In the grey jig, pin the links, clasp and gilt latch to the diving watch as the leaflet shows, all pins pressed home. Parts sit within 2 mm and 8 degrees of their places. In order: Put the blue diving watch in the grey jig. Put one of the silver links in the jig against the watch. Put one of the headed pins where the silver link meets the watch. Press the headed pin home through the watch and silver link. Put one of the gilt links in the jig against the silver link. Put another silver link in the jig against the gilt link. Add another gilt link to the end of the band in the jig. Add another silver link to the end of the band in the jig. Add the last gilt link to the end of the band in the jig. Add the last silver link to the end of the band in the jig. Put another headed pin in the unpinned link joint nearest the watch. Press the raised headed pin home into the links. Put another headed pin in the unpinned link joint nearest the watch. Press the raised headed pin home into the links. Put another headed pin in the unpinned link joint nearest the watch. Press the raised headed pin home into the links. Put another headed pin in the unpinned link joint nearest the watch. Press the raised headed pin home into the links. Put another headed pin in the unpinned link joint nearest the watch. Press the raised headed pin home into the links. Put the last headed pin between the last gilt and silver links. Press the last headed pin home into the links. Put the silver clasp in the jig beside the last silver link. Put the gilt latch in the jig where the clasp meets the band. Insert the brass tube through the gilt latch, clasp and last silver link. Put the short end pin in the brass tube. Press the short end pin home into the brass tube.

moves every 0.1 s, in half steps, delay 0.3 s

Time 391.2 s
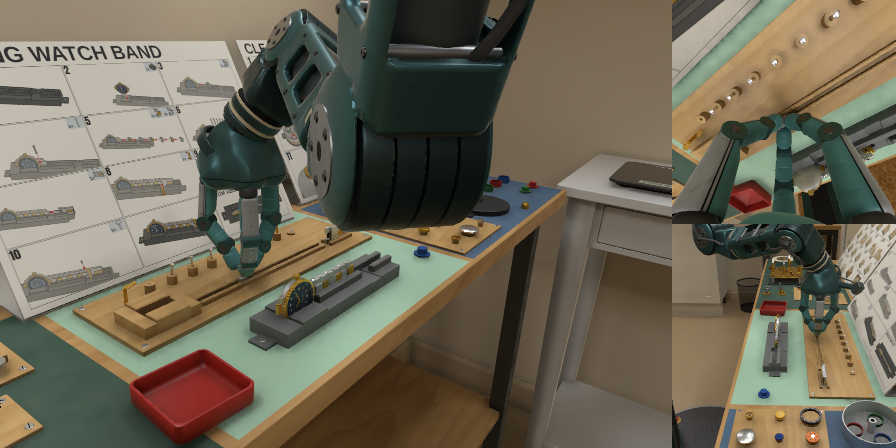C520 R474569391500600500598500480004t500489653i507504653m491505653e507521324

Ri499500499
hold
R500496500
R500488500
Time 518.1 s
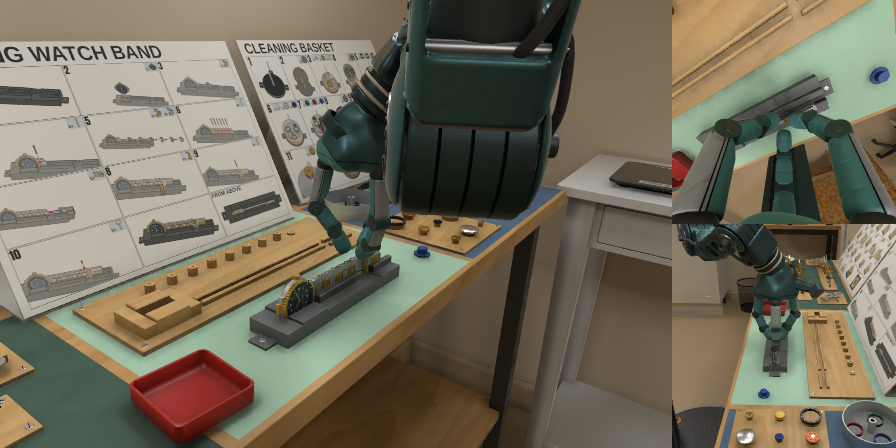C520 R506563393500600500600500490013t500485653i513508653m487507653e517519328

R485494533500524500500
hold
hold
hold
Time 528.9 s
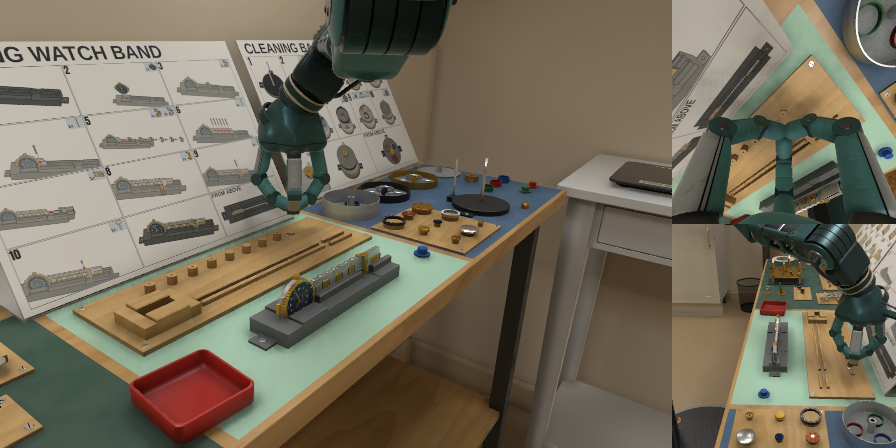C520 R485565429500600500592500461000t500494637i507504637m493504637e508501356

R539494432498514499500
R538496434498514499500
R539498432498514499500t500503498i496498498m504498498
R541500433498514499500t500502498m503498498
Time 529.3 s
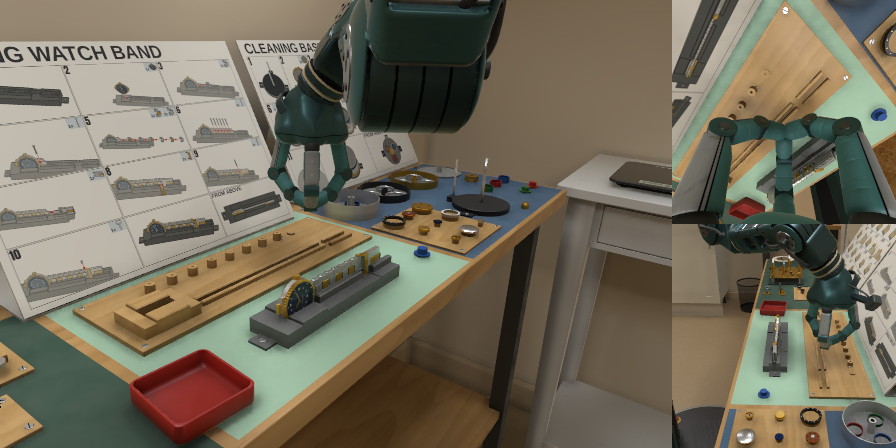C520 R492562417500600501589500455000t500494637i507504637m493504637e511510345

R541504433498514499500
R536506437500512500500i497498497
R531512446500510500500
R521514463498508499500
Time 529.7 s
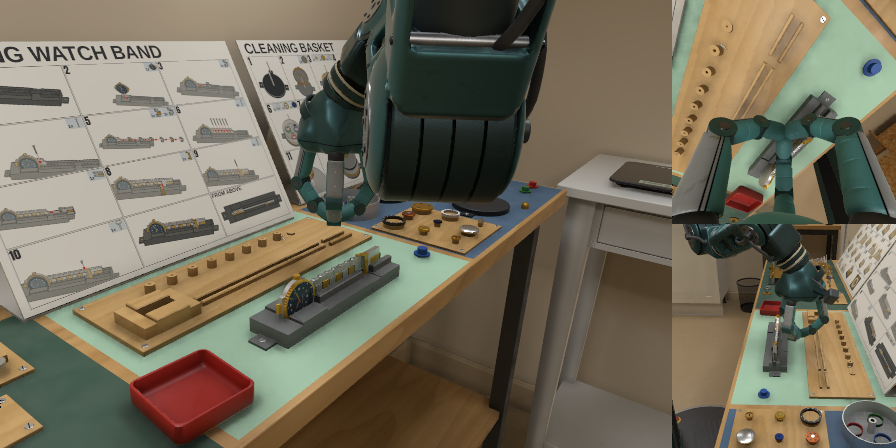C520 R502562401500600500583500445000t500493637i507504637m493504637e515520327

R510512483
R503508497
hold
Rt500502498
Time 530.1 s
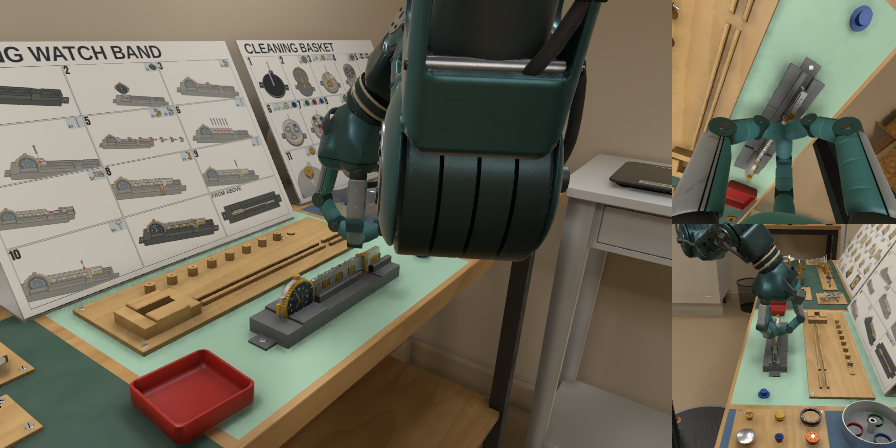C520 R506564393500600500580500440000t500493637i508504637m493504637e516523319

hold
Rm502499498
R499502502
R500508504
R500510504
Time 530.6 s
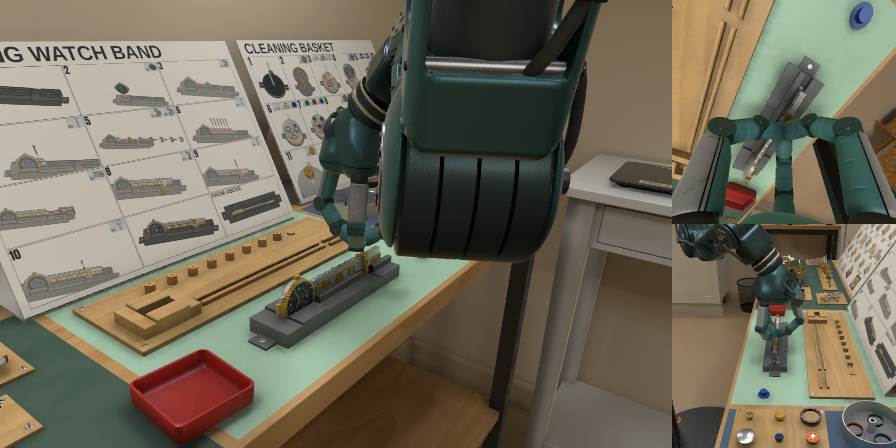C520 R507565393500600500580500440000t500493637i508504637m493504637e516523318

R501510503
R499506502
R500504500
R500504500
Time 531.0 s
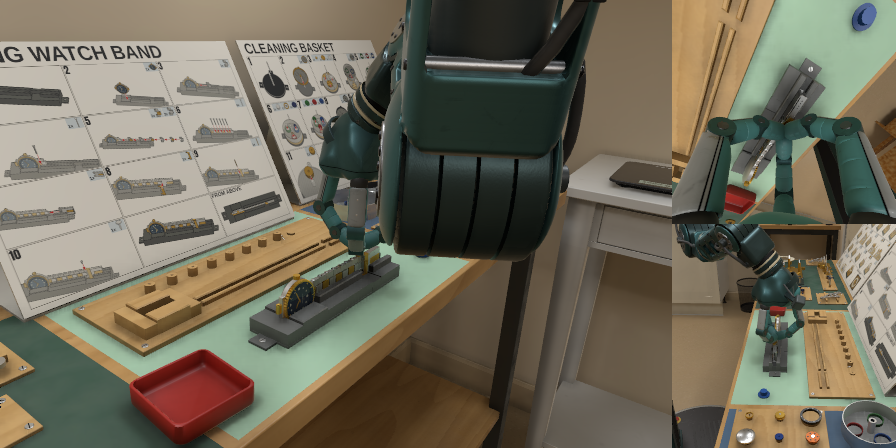C520 R507566394500600500580500440000t500493637i507504636m492504637e516523319

hold
hold
hold
R499490497
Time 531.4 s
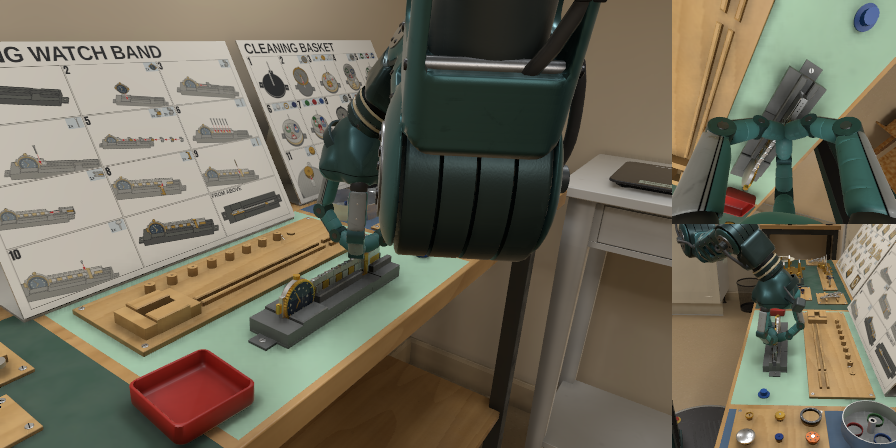C520 R507567394500600500580500440000t500493637i507504636m492504637e516523319

R499482497i498499498
R500486500
Rt500501498
hold
hold
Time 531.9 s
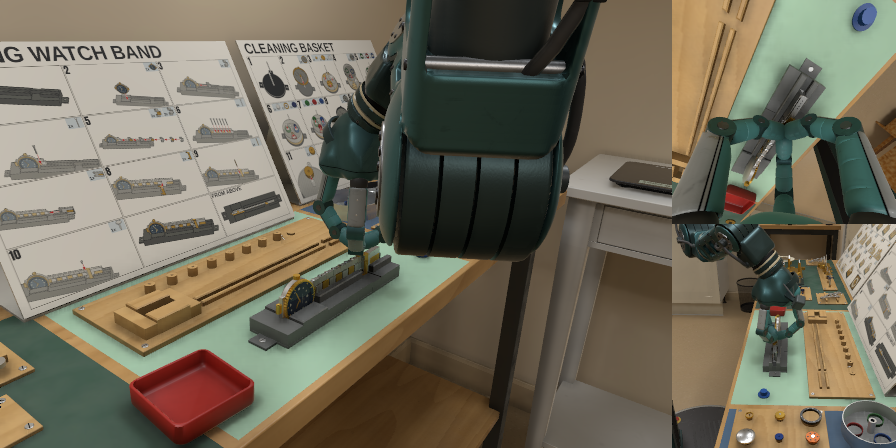C520 R507565393500600500580500440000t500493637i508504636m492504637e516523319

hold
R500506500t500502499
R500512500
R501512498
R500506500i497498498
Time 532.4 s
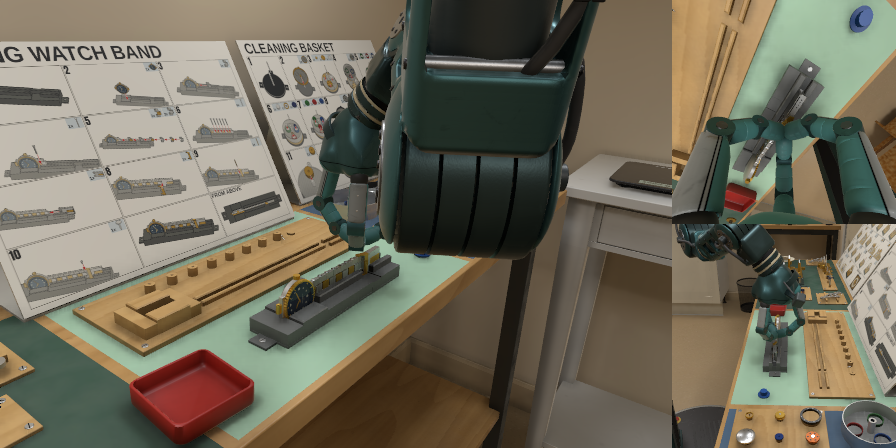C520 R507565394500600500580500440000t500493636i508504636m493504636e516522319

R500504500
R500504500
hold
hold
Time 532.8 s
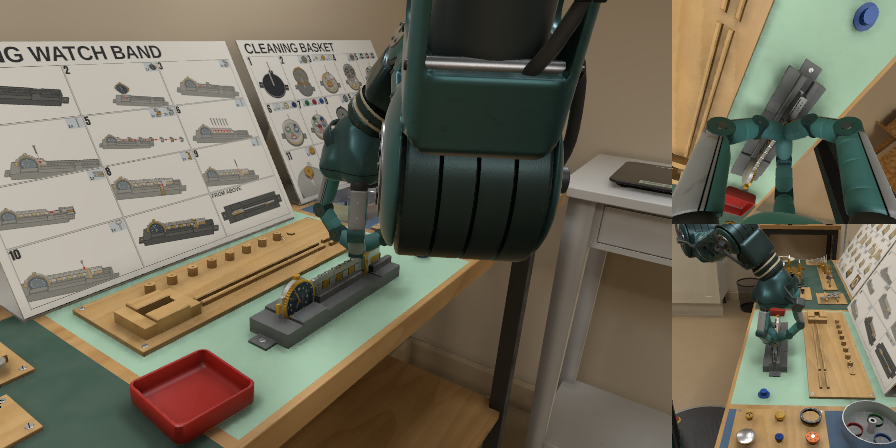C520 R507567394500600500580500440000t500493636i508504636m492504636e516523319

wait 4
R500496500
R500492500
R500488500
R500486500
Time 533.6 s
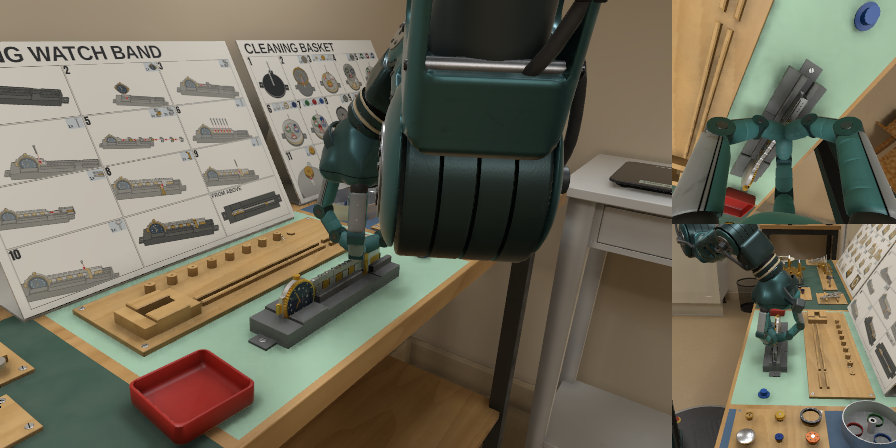C520 R507567394500600500580500440000t500493636i508504636m492504636e516523319

hold
R500496500m503498498
hold
hold
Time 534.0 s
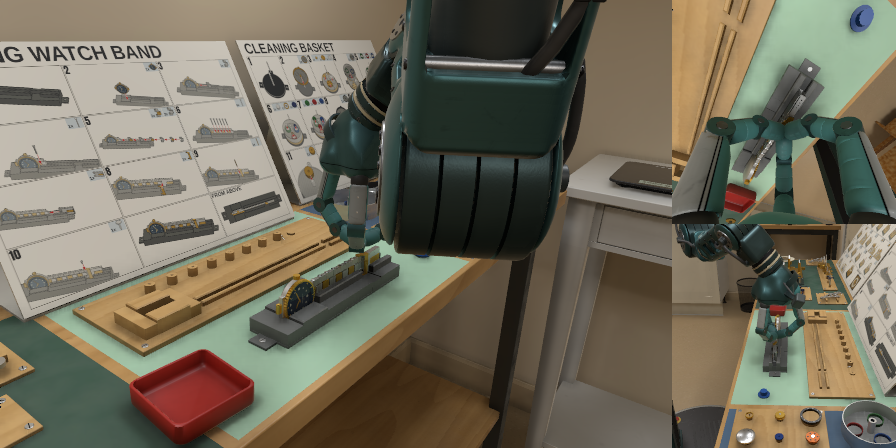C520 R507565394500600500580500440000t500493636i508504636m492504636e516522319

hold
R500508500
R500514500i496498498
R501514498
hold
R500504500
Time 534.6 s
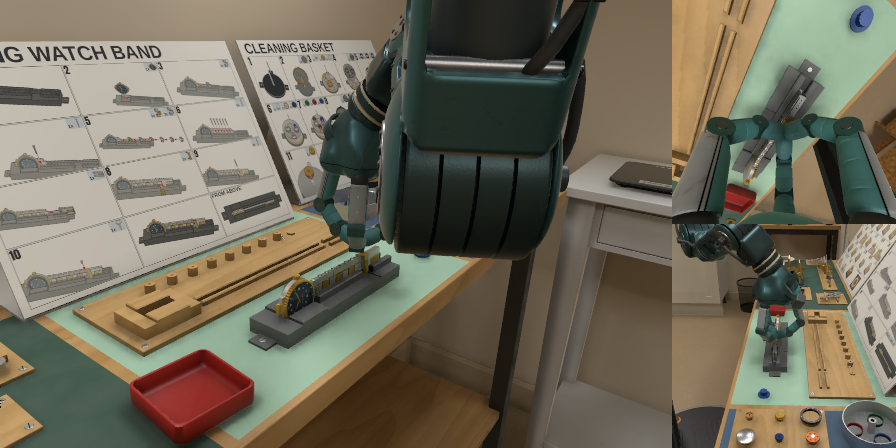C520 R507566394500600500580500440000t500493636i508504636m493504636e516522319

R500504500i496498498
Rt500503498
hold
hold
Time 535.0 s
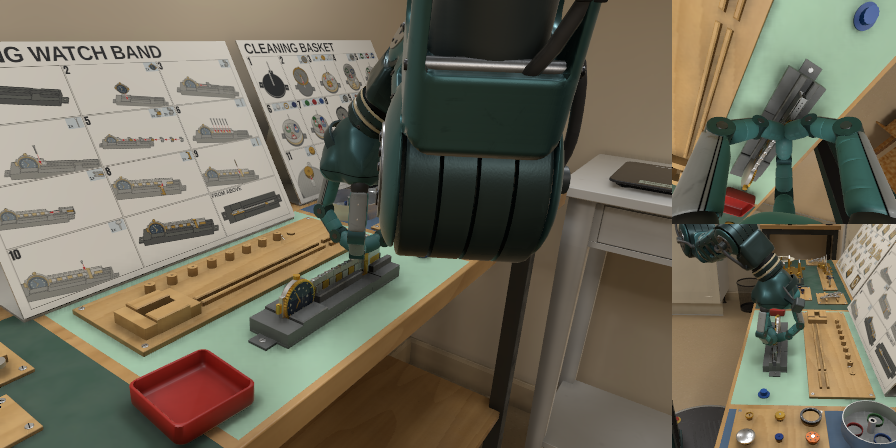C520 R507567394500600500580500440000t500493636i508504636m492504636e516523319

R500494500
R500490500
R500488500
R500488500
R500490500
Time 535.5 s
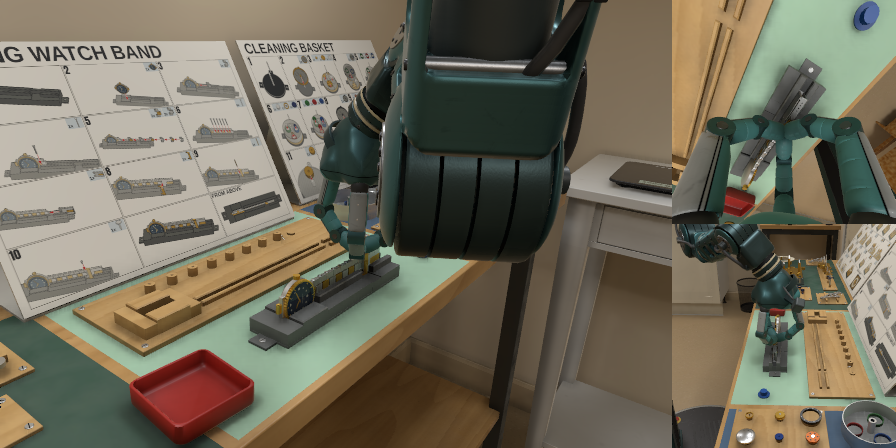C520 R507567393500600500580500440000t500493637i507504636m492504636e516523319

hold
hold
hold
R500488500t500502498
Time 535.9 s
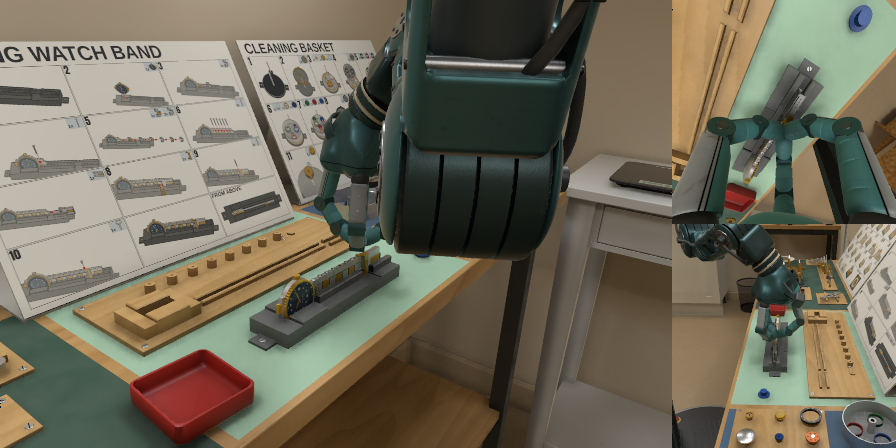C520 R507565393500600500580500440000t500493637i507504636m492504636e516522319

R496478505
R481480524500496500500
R464488547500490500500
R452496564500486500500
R449502571500486500500
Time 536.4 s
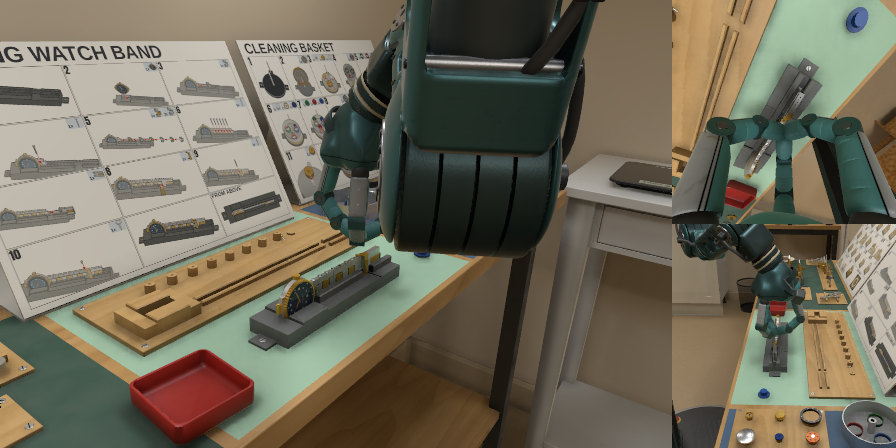C520 R506562394500600500580500440000t500493636i507504636m492504636e515522322

R446506572502484501500
R447508571502482501500
R448512569502482501500i497498498
R450518568502484501500
